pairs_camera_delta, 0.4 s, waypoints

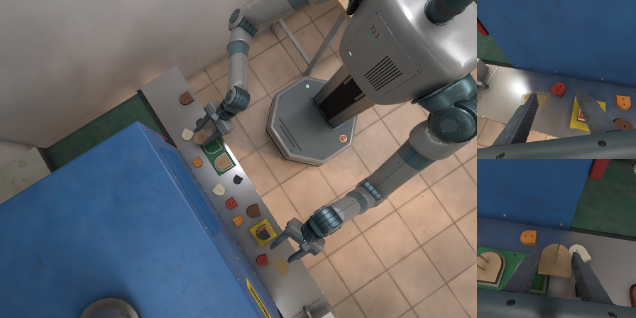R -155 -92 1079, -59 45 67, -55 -83 7, 55. L 160 342 954, -41 62 67, -80 -60 5, 68. Base. Camera 1143, 1 -10 -100

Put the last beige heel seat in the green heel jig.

R: position x=+41 y=+28 z=+14 rotation rx=+0.0 ry=+0.0 rz=+0.6 grip=-10 | base forward=+0 left=+0 turn_left=+0.0
